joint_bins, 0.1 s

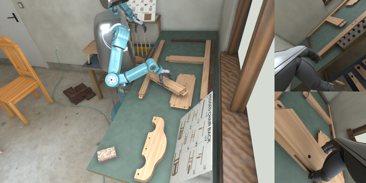R joints -28 32 30 133 48 -68 -30, 319 -403 69, 12 -23 -97, 88 47 0, 62, tips 15 9 125, 21 86 126, 4 86 125. L joints 15 129 -56 137 55 3 36, 291 398 168, 0 0 -100, -91 42 0, 80, tips 15 0 124, 21 -95 125, 4 -95 125. Torso joints 341. Base. Camera 13 -1390 896, 6 76 -65, 97 -18 -13

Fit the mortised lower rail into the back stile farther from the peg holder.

143 132 111 125 125 125 130 127 128 128 128 128 128 128 128 128 128 128 129 128 128 128 129 128 211 128 128 128 128 128 128 128 128 128 127 128 128 128
